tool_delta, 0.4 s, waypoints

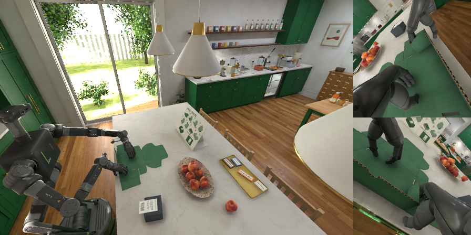R -474 1021 787, -3 100 -2, 92 4 38, 56, tips 16 11 124, 21 82 125, 4 82 125, -12 82 122, -27 84 109. L -454 1026 976, 0 100 0, -61 0 79, 28, tips 15 -24 123, 21 -66 124, 4 -67 124, -12 -70 122, -28 -72 109. Base. Camera 1042, -1 53 85, 100 1 0

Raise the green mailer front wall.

R527504499505499500487t500506500i500492500m500492500r500492500l500492500 L502502515500501500485t500491499i500502500m500499500l500499500
